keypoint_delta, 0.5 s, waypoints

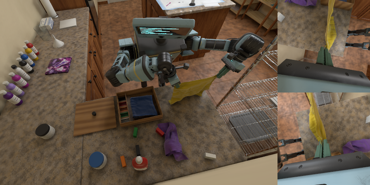R 194 623 480, 45 89 0, 17 -8 -98, 2. L 451 616 537, -42 89 -16, -19 8 98, 2. Base. Camera 1763, -4 82 57, 100 5 0

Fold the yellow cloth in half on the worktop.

R484453549512493501511494510 L498454552488493496486494505 B500500500
